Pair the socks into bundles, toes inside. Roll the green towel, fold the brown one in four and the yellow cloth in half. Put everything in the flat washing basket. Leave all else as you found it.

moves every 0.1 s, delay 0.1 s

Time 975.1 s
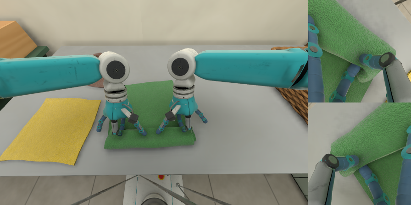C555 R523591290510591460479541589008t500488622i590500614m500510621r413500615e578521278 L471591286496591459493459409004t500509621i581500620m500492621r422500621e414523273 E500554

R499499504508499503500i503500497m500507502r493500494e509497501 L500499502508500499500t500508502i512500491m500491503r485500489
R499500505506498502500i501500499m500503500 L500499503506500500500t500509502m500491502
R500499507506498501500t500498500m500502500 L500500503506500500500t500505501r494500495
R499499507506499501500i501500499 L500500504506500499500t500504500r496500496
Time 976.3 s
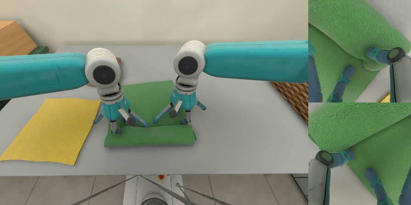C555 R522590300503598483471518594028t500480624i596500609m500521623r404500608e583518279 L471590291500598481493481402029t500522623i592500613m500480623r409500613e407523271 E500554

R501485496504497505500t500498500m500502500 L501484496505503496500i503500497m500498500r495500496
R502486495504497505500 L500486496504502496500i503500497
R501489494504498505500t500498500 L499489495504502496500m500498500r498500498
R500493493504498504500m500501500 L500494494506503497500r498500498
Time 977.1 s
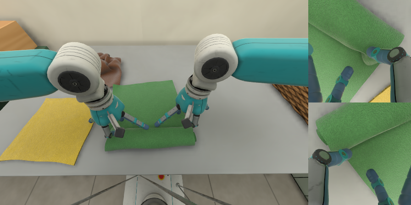C555 R523583294492600497461500592034t500476624i596500609m500524623r404500608e595518275 L471583287508600499484500401033t500523623i593500611m500477623r406500611e398522267 E500554

R501499486506497502500t500498500 L501499487506502499500t500501500m500499500r497500497
R501499484506497502500 L500499486506503499500
R501498483506497502500t500498500m500502500 L500499484507503499500t500501500m500499500
R501499482506497502500 L501498483507502499500
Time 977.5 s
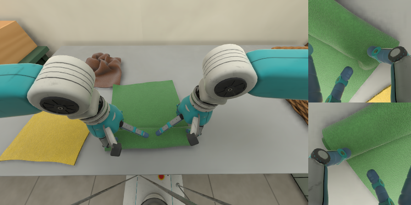C555 R523583288489599505457491590038t500474624i596500609m500525624r404500608e599520271 L471583281509599508481510402035t500524623i593500611m500476623r406500610e396523263 E500554

R501499482505497502500 L501498484506502499500
R501499488503498501500 L500499490504501500500
hold
hold
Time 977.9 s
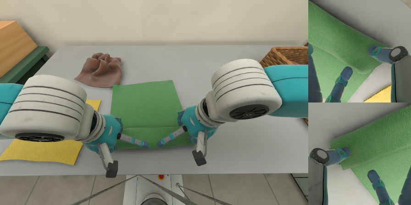C555 R523583283487599510455485588040t500473624i596500609m500527624r404500608e602521268 L471583277510599514479516403036t500525623i593500611m500476624r406500610e395525260 E500554

hold
R500500498500503500500t500502499m500498499 L501500498500498500500t500498499m500502499r498500498
R500501495501506499500t500506498i499500501m500492497r501500501 L501501496500496501500t500494498i502500498m500508497r499500499
R499502494501508499500t500504500i501500500m500496500r499500500 L500502495500494502500t500496500i503500497m500504500r498500498
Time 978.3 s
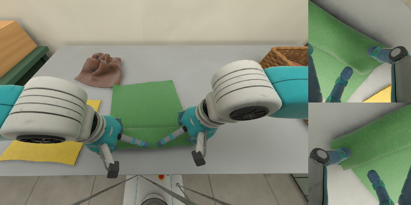C555 R524584283488599511459485590036t500476623i596500609m500525623r404500609e601522267 L471584276509599514482515403032t500523623i593500611m500478623r406500611e395526259 E500554

R499502494500508499500t500504501m500496501 L500502496500494502500t500496499i502500498m500506498r498500498
R499501495500508498500t500503501m500498501 L500502497500494501500t500489495i501500499m500516493r500500499
R500501495500508498500t500505500m500496500e496504497 L500501496500494501500t500496501i503500497m500503501r497500497
R500502495500508499500t500506500m500495500e497503497 L500501496500494501500
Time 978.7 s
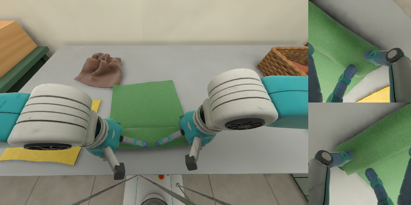C555 R523585281491599512468486594028t500480623i596500609m500521623r403500608e600524265 L471585275506599514490515402013t500514620i592500612m500488619r408500612e397527258 E500554

R500502495500507499500t500506500i501500499m500495500 L501502496500495501500t500501503m500497504
R499502494500507499500t500505500m500495500 L501502496499495501500t500498500m500501501
R499501494500508499500t500506500m500495500 L500501496499494502500t500493497i503500498m500509496r497500498
R500501495501508498500m500495500 L500501496500494502500t500497500i504500496m500503500r496500497
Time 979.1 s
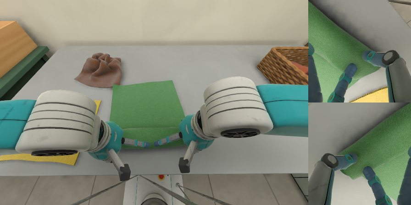C555 R523587278494599513480487597014t500488623i595500610m500515623r403500608e598527263 L471586274502599514499514401012t500513622i593500612m500488622r407500612e399530256 E500554

R500501495501508498500t500506500m500495500 L500502496500494501500t500497501m500503501
R499502494500508499500t500506500m500494500 L500502496500494501500t500498502m500501502
R499502495500507499500t500506500m500494500 L500502497500495501500t500496501m500504501
R500504498500504499500m500494500 L500503499500497501500t500495500m500505500e503501501
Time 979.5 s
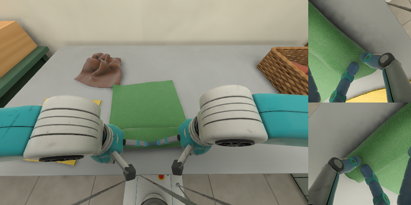C555 R523588276498599514491486599001t500495624i595500610m500509624r403500608e596530260 L471588272499599514507514401005t500509624i596500608m500491623r405500610e401532254 E500554

R500505502m500494499 L500505501t500494500m500506500
R500506503t500507496i501500499m500490494r502500501 L500506502t500497498m500504498
R500505503t500516489i498500501m500478484r504500503 L500506503t500489493i499500501m500516490r501500500
R500506502t500524482i496500503m500469473r505500504 L500505503t500480486i497500503m500527479r503500502
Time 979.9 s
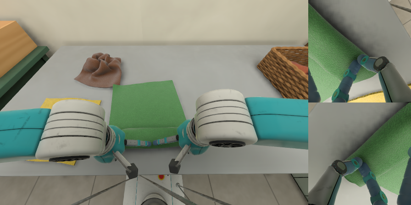C555 R523591278499599514492486599000t500497623i594500611m500505623r406500610e595530260 L471591273498599514508514401000t500505623i596500608m500495623r406500610e401532254 E500554

R500505503t500525480i494500504m500467470r505500504 L500505503t500475481i495500504m500533470r505500504
R499503507499500500500i496500503r505500504 L499503506499499500500i495500504r505500503
R498501511497499500500i498500502r505500504 L499500508497499499500t500477482i495500504r503500502
R498499514497499500500i499500500r506500504 L499499510496499499500i495500504r502500501
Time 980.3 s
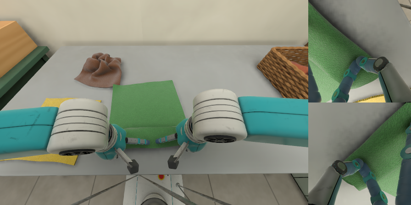C555 R523592281499599511492488599000t500498622i585500617m500505623r411500614e594530261 L471592276499599511509512401000t500502622i591500613m500496622r415500617e401531255 E500554

R498499514497499499500r506500504 L498499511497499500500i494500504
R498499513496499499500i499500501r506500504 L498499510497499500500i494500504r499500499
R498499513496499500500i495500503r506500503 L498499509496499500500i494500504
R499499514497499500500r506500503 L499498510496499499500i494500503
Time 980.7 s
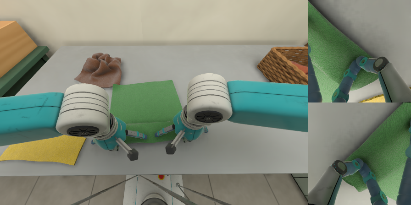C555 R522592286500600507490493599000t500498622i585500617m500505623r417500618e592529264 L470592279499600507510507401000t500502622i585500617m500496622r419500620e402530257 E500554

R499499514497498500500i498500501r505500503 L499498510497499499500i494500503
R498499514497498500500i498500501r505500502 L498499510497498500500i494500503
R498499513497499500500i498500501 L498500510497498500500i496500502
R498499513496499499500 L498499510497499500500i496500502
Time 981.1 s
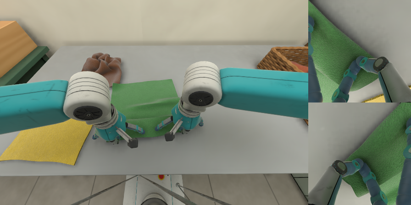C555 R521592292499600502488498599000t500498622i581500620m500505623r424500622e589526268 L470592284500600501513501401000t500502622i579500620m500496622r419500620e402529259 E500554

R498499513496499499500e492493511 L498499510497499500500i496500502
R498500514497499499500i498500501 L498499510496499500500
R498500514497499500500 L498499510496499499500
R498499513497499500500i498500501 L498499510497499499500i498500501
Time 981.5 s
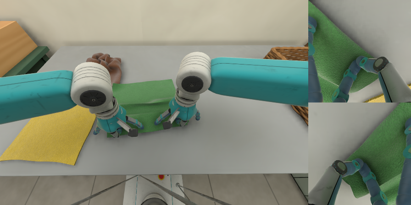C555 R520593298500600496486504599000t500498622i580500620m500505623r425500622e585524273 L469592289501600496514496401000t500502622i577500621m500496622r419500620e403528262 E500554

R499498512497499500500i498500501 L498498509497499500500
R499495508 L499495506
R500491503i498500501 L500491503
R500488500i498500501 L500488500e497496505
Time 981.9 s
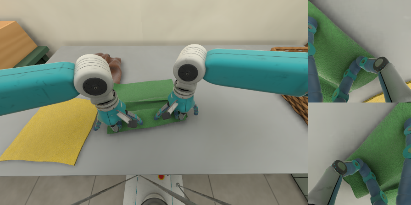C555 R520591302500600493485507599000t500498622i579500621m500505623r425500622e584522275 L469591291501600493515493401000t500502622i576500621m500496622r419500620e404527264 E500554

R500487500 L500488499e497495505
R500488501 L500488500
R500489500i499500500 L500489501
R500493499 L500493500
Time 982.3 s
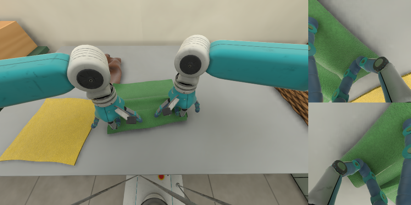C555 R520586302500600493485507599000t500498622i577500621m500505623r425500622e585521276 L468586292501600493515493401000t500502622i576500622m500496622r419500620e403525266 E500554

Rt500523481i499500500 Lt500480484i497500501m500530474r497500498
Rt500518486i495500502m500474479r504500502 Lt500487490i494500502m500522484r499500500
Rt500511492i494500503m500483488r505500502 Lt500494495i494500502m500513492r501500501
Rt500504496i494500502m500493495r506500502 Lt500500499i495500502m500503498r499500500
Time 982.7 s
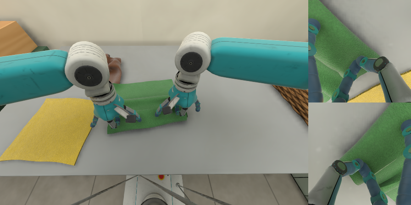C555 R520586302500600493485507599000t500498622i574500622m500505623r427500622e585521276 L468586292501600493515493401000t500503622i572500623m500496622r419500620e403525266 E500554

Rt500501498i499500500m500498498r500500501 Lt500500499i504500499m500502498r496500497
Rt500501498i507500497r493500497 Li510500496r493500495
R499498500i511500495r489500495 Li512500495r494500496
Ri511500495r489500495 Li510500495r498500498
